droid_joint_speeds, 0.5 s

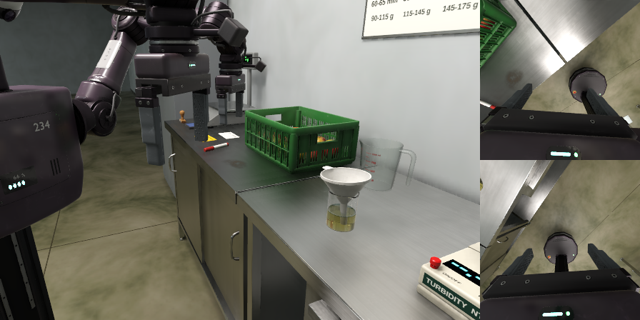R joints 152 -10 -144 64 -72 81 144, 515 -30 1188, 0 0 -100, 0 -100 0, 110. L joints -1 144 4 97 -83 53 103, 396 438 1133, 0 0 -100, 0 -100 0, 110. Torso joints 650. Camera 747 -391 1307, -35 88 -33, 93 36 -1

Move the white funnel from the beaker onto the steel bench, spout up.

[0.01, -0.03, -0.04, -0.03, 0.01, 0.05, -0.02, 0.00, 0.00, 0.02, -0.01, -0.02, -0.02, 0.02, -0.03, 0.00, -0.087]
